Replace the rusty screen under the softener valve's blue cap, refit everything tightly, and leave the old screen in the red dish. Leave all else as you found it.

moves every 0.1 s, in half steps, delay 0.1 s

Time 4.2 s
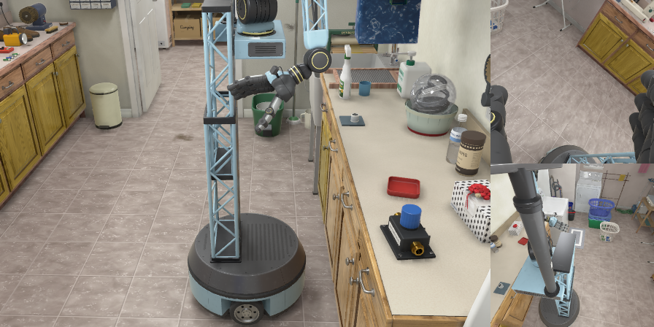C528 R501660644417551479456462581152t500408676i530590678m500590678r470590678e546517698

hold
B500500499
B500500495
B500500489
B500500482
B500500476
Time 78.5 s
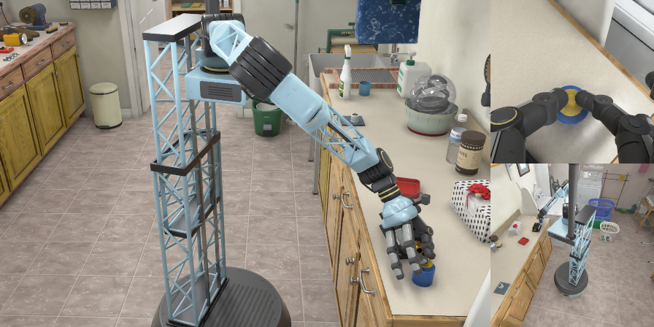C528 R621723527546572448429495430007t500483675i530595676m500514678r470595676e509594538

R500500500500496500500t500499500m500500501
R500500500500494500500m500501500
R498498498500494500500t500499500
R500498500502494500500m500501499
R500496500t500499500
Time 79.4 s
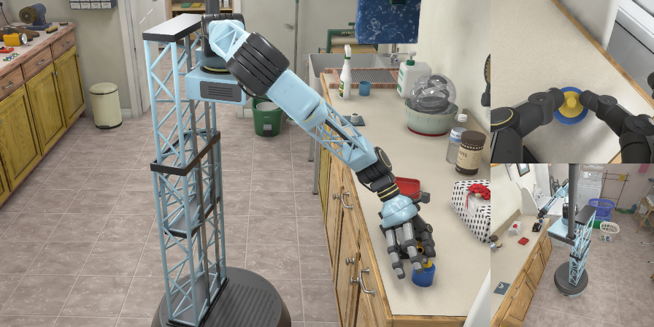C528 R621720527549572451432495426024t500475676i530604672m500522678r470604672e507589538

R500438531502494500500t500488500i500515489m500512500r500515489
R502446559502494502500t500488500m500512500r500512491e500452508
R503464589502492502500t500489500i500505496m500511500r500508493
R503484609502490502500t500493500i500505496r500503497
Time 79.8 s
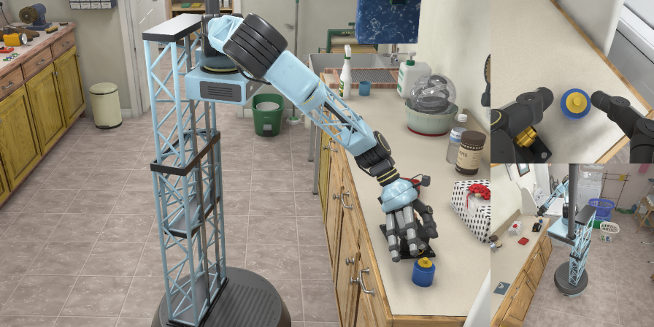C528 R621708535550573453435496424052t500461676i530620661m500537678r470623659e507579539

R506494613502490502500i500504496r500503498
R505498605502490502500r500503497e530508506
R505502595502492502500i500503497r500504496e529512504
R500504584502492502500r500502498e525514503
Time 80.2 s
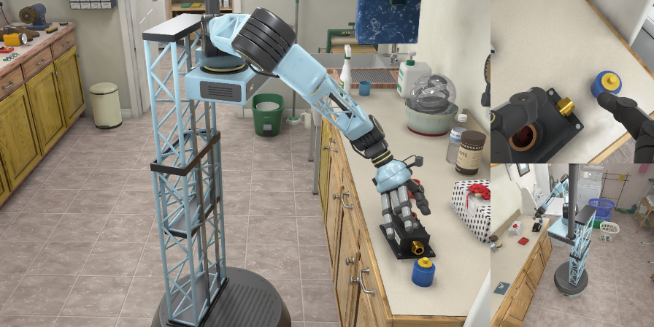C528 R622707557553574458441496419062t500456676i530621660m500542678r470623658e513580540

R502502571502494502500
R502508559502494500500
R502516538502496500500
R500522520
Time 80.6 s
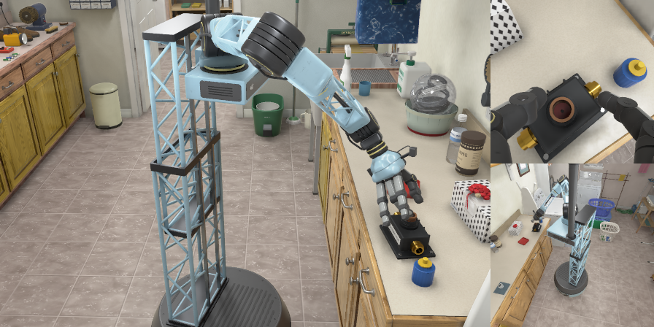C528 R622708570554574461444497417063t500456676i530622659m500542678r470625657e517583541

R502516508
hold
hold
hold
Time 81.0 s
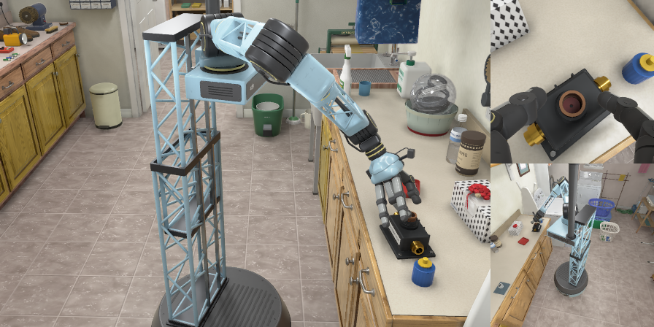C528 R623711572554575462445497417063t500456676i530623659m500542678r470625657e518585541

R498510498t500502500i500502498m500499500
R498520498t500505500m500496500
R498526498500498500500
R498524498t500505500m500495500
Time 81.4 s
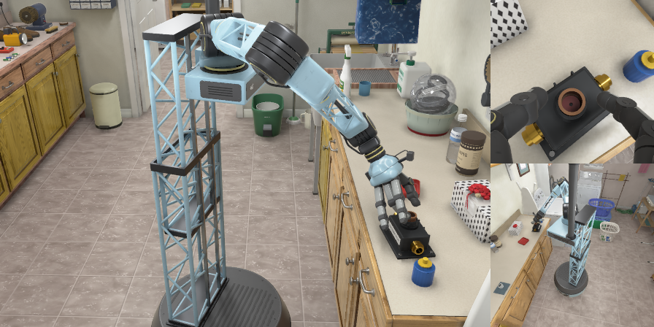C528 R622714572554575462445498417057t500459676i530622660m500539678r470625657e519587541

R498522500t500505500m500496500
R498518500t500505500m500495500
Rt500505500m500496500
R500504500t500505500m500496500
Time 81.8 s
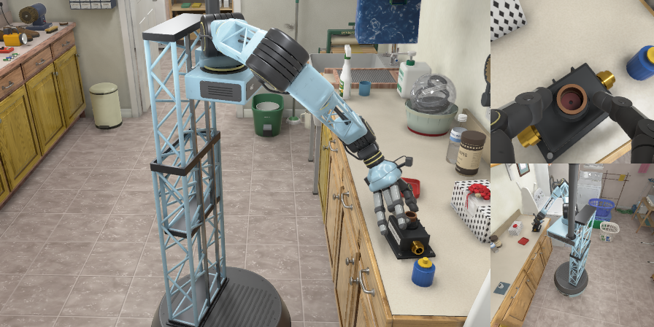C528 R622718572555575462445498416047t500464676i530621660m500534678r470625657e519590541

Rt500505500m500496500
Rt500505500m500496500
Rt500505500m500496500
Rt500505500m500496500
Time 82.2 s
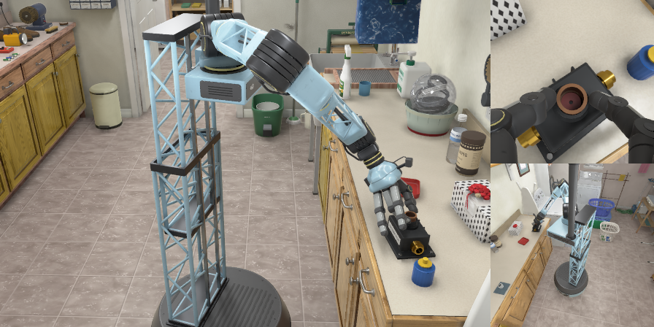C528 R622718572555575462445498416037t500470676i530621660m500530678r470625657e519590541

Rt500499500m500496500
Rt500499500m500496501
Rt500505499m500494499r500499501
Rt500515496i500499500m500482494r500494505
R500500500t500524491i500496503m500471487r500493506
Rt500525491i500493505m500468486r500492506
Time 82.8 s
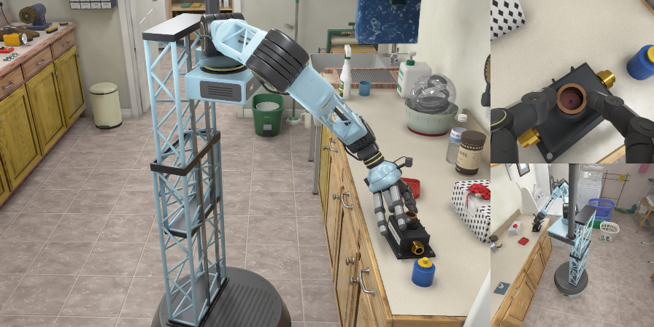C528 R622718572555575462445497416032t500471676i530619662m500526678r470622659e519590541

Rt500525491i500494504m500467486r500492506
Ri500497502r500492506
Rt500524491i500499500r500492505
Rr500492505
